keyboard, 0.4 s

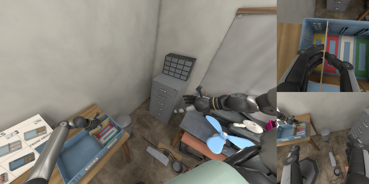R 257 410 372, -59 62 51, 70 8 71, 126, tips 0 -75 145, 23 74 147, 0 74 147, -23 74 147. L -335 738 436, 22 87 43, 79 10 -61, 0, tips 0 11 143, 23 -4 146, 0 -4 145, -23 -4 145. Base. Camera 816, 0 64 77, 100 0 0

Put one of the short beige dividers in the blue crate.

L> d1 r3 i1
